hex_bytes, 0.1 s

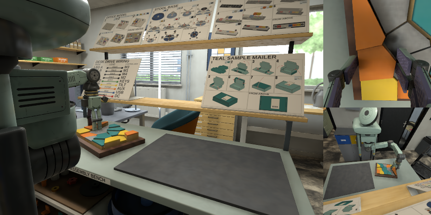R -338 255 883, 0 100 1, 73 0 -68, 62. Base. Camera 310, 0 18 98, 100 -1 0

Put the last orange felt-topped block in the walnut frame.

8008007AE800800800665800800800
